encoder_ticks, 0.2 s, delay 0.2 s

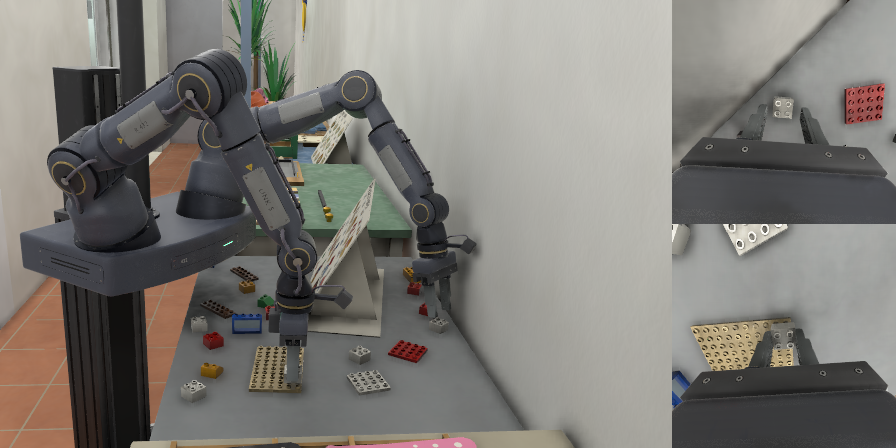R joints -11 63 -8 96 -31 27 4, 477 -124 43, 0 -1 -100, 51 -86 1, 30. L joints 12 63 0 74 -29 30 -2, 613 266 53, 22 -5 -98, -21 -98 0, 46. Torso joints 589. Base. Camera 1013 -968 619, -46 84 -29, 87 49 4
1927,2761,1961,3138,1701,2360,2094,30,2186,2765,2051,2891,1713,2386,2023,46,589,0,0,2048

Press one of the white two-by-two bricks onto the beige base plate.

1923,2764,1960,3140,1701,2356,2097,0,2186,2765,2051,2891,1713,2385,2023,46,589,0,0,2048
